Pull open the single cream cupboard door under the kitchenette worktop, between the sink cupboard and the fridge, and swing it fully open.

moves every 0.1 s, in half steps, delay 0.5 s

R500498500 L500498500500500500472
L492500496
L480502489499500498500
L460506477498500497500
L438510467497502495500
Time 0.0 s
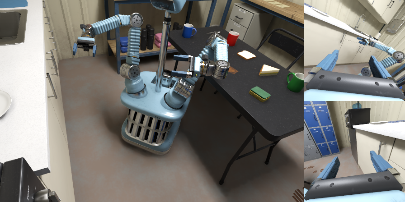C543 R413644494511512401401491487094e478627586 L534630459402507516513472595094e606628528

L418516460497502492500
L403520458496502491500
L393522462495500489500
L391524466494500487500
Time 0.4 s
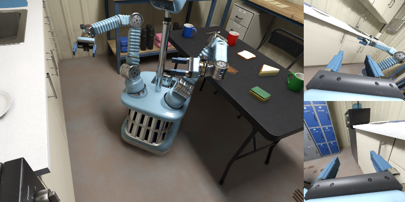C543 R413644494511512401401491487094e478627586 L530630457402508516513473595066e605626525

L390524472492498489500
L386524477492498489500
L387522481492496489500
L388522486492496489500
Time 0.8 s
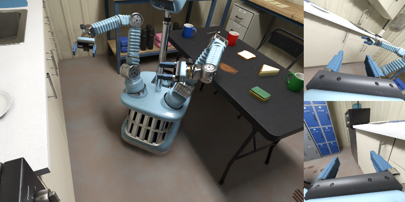C543 R413644494511512401401491488094e478627586 L511635448403515518513475596066e601622511

L388524490490494490500
L386524494490494490500
L388522497491492491500
L385522500491490491500
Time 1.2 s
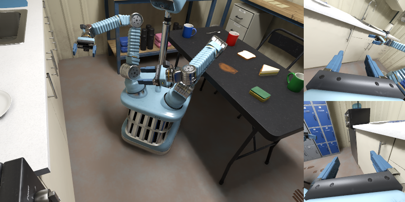C543 R413644494511512401401491488094e478627586 L491639444404524517511478597066e596621499

L386522504491490491500
L387522506491490494500
L388524510491488494500
L387524513492486496500
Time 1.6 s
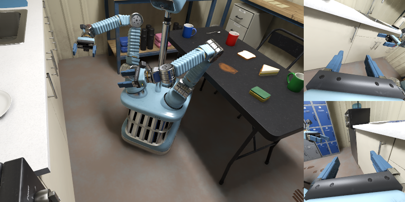C543 R413644494511512401401491488094e478627586 L464646441406533511506484599066e583620483

L388522517492486496500
L390524521491486497500
L390524523492488499500
L391524525493488500500
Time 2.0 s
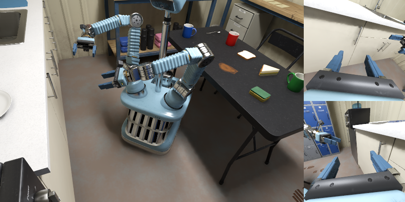C543 R413645494511512401401491488094e478627586 L441651442408539503499489599066e568622473

L392526524493488500500
L393528526493488500500
L400528521494490499500
L409528517496492501500
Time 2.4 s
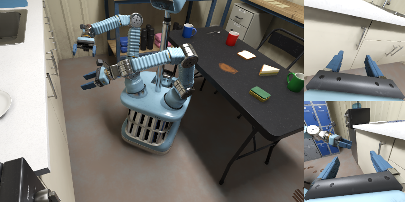C543 R413645494511512401401491488094e478627586 L421656445409541494491494599066e552623474

L424526509
L439522504
L454518498
L462514495
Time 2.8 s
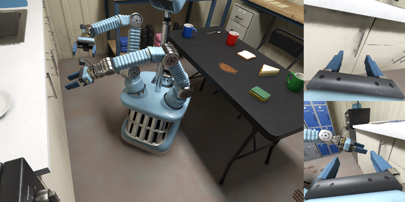C543 R413645494511512401401491488094e478627586 L396663450410542485483499599066e524631484

L469510495
L475508496
L486504498
L494500499
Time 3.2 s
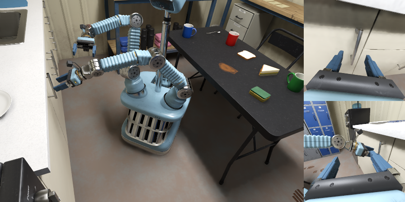C543 R413645494511512401401491488094e478627586 L383668451411541483481500598066e513638487

hold
hold
hold
hold
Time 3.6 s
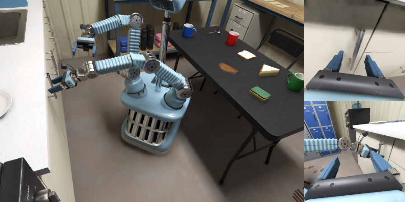C543 R413645494511512401401491488094e478627586 L377672450411541483481500598066e505646486

hold
L503492500
L504492499
hold
L503496500
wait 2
L496498501500500500460
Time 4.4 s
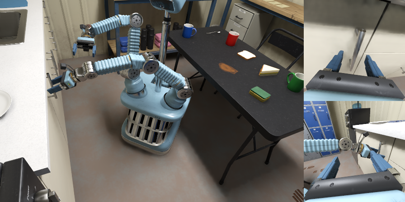C543 R413645494511512401401491487094e478627586 L377671450411541483481500598066e505646486

L493498500500500500460
L493498500500500500460
L498496501500500500460
L501496502500500500468
L504498502
L508498504
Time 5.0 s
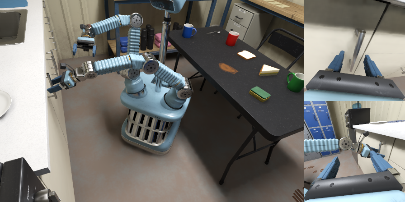C543 R413645494511512401401491487094e478627586 L376671450411541483481500598053e505646486

L517496507500504500500
L527498511500506500500
L536498514500506500500
L546498517500508500500
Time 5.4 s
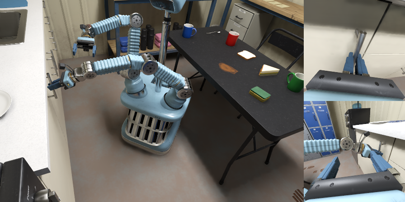C543 R413645494511512401401491487094e478627586 L375671450411541483481500598012e504647486

L553498517500510500500
L567498519500512497500
L578498521500514497500
L594498520500516497500
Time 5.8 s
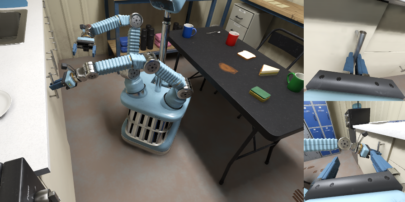C543 R413645494511512401401491487094e478627586 L378671451410541485483500599012e507645485

L606498519500518497500
L614498516500518497500
L616498512500518497500
L614498506500516497500
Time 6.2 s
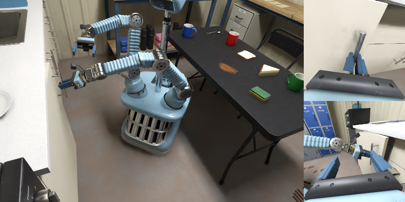C543 R413645494511512401401491487094e478627586 L390671455409540491491500600012e518636480

L614498503499514498500e609498463
L614498496500512500500e607502472
L614498491500512500500e607504482
L613498487500512500500e604506496
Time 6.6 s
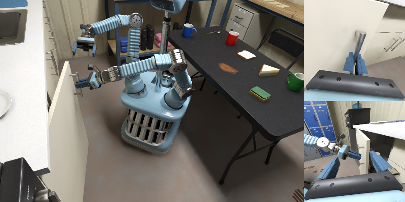C543 R413645494512512401401491487094e478627586 L415671458409541505505500600012e546629466

L612498483499510498500e599504509
L612498478499508498500
L610496472500506500500
L608496469500506500500
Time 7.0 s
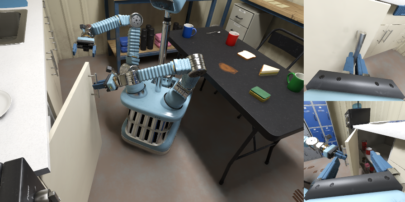C543 R413645494512512401401491487094e478626586 L438671458410541514515500599012e568629460

L604496464499506498500
L605496458499504498500e546490556
L603496455500502500500e537494550
L601496449500502500500e530496540
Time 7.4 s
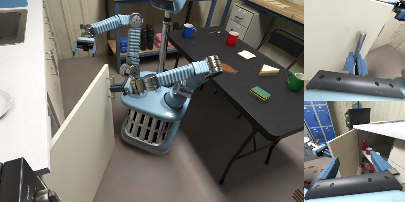C543 R413644494512512401401491487094e478627586 L458671454411541520521500598012e584630462

L599496446e527502528
L597496440
L595496436
L593496430501496502500
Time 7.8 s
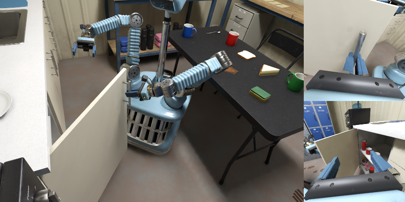C543 R413644494512512401401491487094e478627586 L483671445412541523525500597012e599628475

L591496427501494502500
L587496422500494500500
L585496416500492500500
L581496414500490500500e534540462
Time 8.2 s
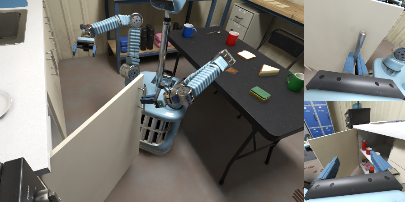C543 R413645494512512401401491487094e478627586 L503671433412542525527500596012e605629478

L578496409501490502500e532544455
L575496404501490502500e524546451
L571496402501488502500e516546450
L566496398501484502500e509548447
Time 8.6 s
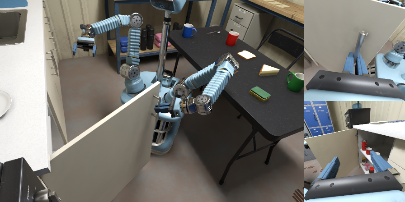C543 R413644494511512401401491487094e478627586 L520671418412542522524500597012e610634474

L560496397500484500500e501548446
L552496403500484500500
L544496409500484500500
L534496420501486502500
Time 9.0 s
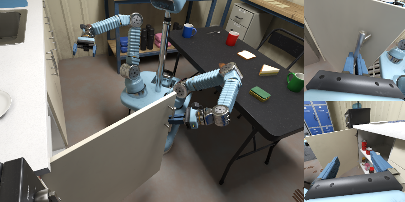C543 R413644494511512401401491487094e478626586 L533671402411542518520500598012e615641467

L528496429501488502500
L523496438501488502500
L518496446500488500500
L514496454500490500500
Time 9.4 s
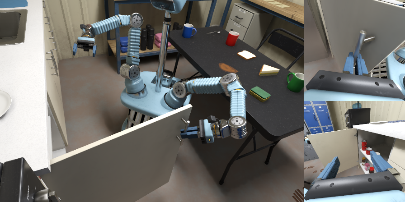C543 R413644494511512401401491487094e478627586 L546671380410542509510500600012e615653453

L512496458500490500500
L511496463500492500500
L509496467500492500500
L508496473
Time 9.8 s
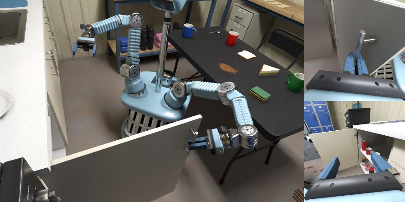C543 R413644494511512401401491487094e478627586 L551671367409541503503500600012e610659444

L506496474500494500500
L505496479501494502500
L501496484501494502500
L501498492
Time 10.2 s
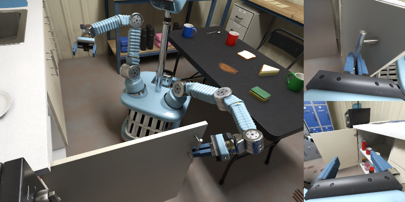C543 R413644494511512401401491487094e478627586 L554671360409542499499500600012e605664438

hold
hold
L510492498500496500518
L523484498499494498500
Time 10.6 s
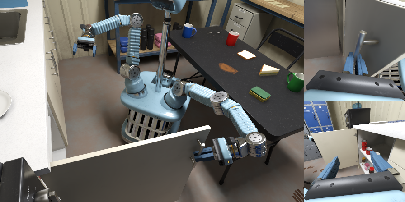C543 R413644494511512401401491487094e478627586 L555671356409541497496500600012e601667435

L542470505500490493500
L552458512502486489500
L558448520503480483500
L558444523503476481500
L554442525503476481500
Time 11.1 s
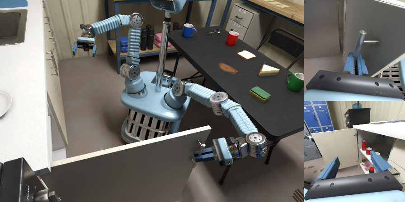C543 R413644494511512401401491487094e478627586 L556671355409541496495500600024e601667435

L550442526505476482500
L546446524503480483500
L538450523502484486500
L526462516503490491500
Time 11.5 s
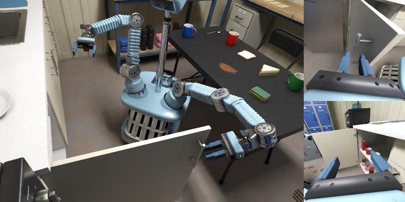C543 R413644494511512401401491487094e478627586 L567662358414549486484500599030e605658442

L519474513504492495500
L507488507
L503492505
hold
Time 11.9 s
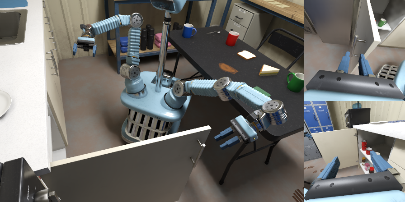C543 R413644494511512401401491487094e478627586 L576653362423559475470500595030e605651447

hold
hold
hold
hold
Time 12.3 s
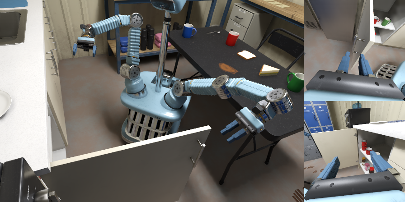C543 R413644494511512401401491487094e478627586 L580648365427563472464499593030e603649448

L497498502
hold
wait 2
L503486508498498501540
L506472513498494501540
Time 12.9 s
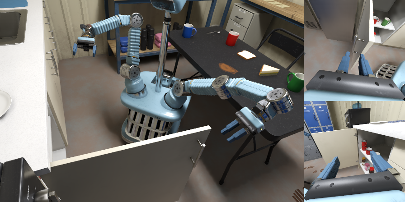C543 R413644494511512401401491487094e478627586 L580648365427563472464499593030e603649448

L512452521498488501540
L517440527498484501540
L519434531498484504536
L517440527498486504500
L513456518500488503500
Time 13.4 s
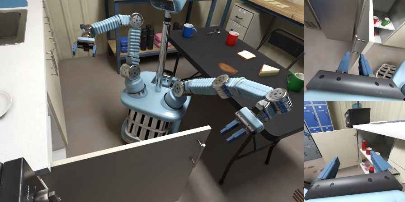C543 R413644494511512401401491487094e478627586 L580647365427563472464500593030e604648449

L508468514500492500500
L503480508500496500500
hold
hold
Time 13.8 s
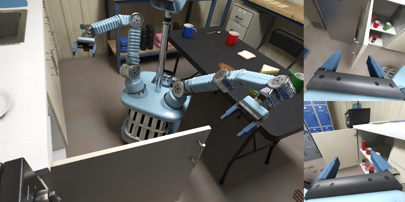C543 R413644494511512401401491487094e478627586 L584635370429561463454500589093e605642456

hold
hold
hold
hold
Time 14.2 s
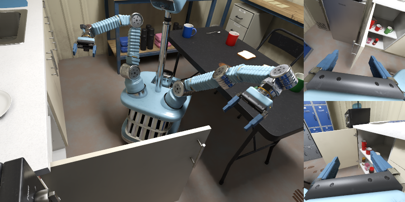C543 R413644494511512401401491487094e478627586 L585630372431560460449500586094e604641457

hold
hold
hold
hold
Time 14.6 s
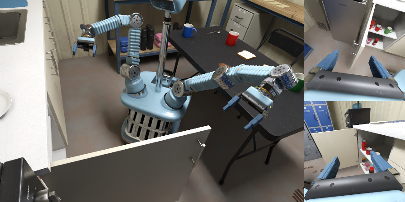C543 R413644494511512401401491487094e478627586 L585630372431560460449500586094e604641457

L500496503
hold
hold
hold
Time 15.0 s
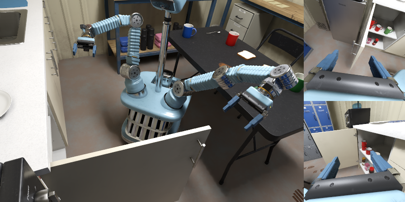C543 R413644494511512401401491487094e478627586 L585630372431560460449500586094e604641457

done
